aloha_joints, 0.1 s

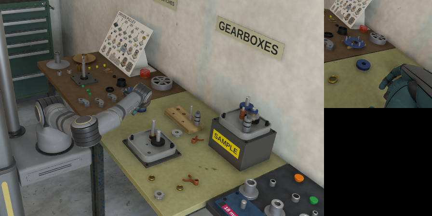R joints 89 80 97 119 -58 53 6, 435 -1 102, -19 36 -91, 90 44 -1, 22, tips 14 15 90, 13 64 92, 5 37 62. Torso joints 538. Base. Camera -259 -1198 947, 49 71 -51, 84 -53 6
[1.557, 1.396, 1.685, 2.084, -1.011, 0.918, 0.107, 0.27, 0.014, 0.015, 0.090, 0.013, 0.064, 0.092, 0.005, 0.037, 0.062, 0.538, 0.000, 0.000, 0.000]

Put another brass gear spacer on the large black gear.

[1.435, 1.356, 1.604, 2.166, -1.112, 0.777, 0.259, 0.28, 0.014, 0.015, 0.090, 0.014, 0.063, 0.091, 0.005, 0.037, 0.062, 0.538, 0.000, 0.000, 0.000]
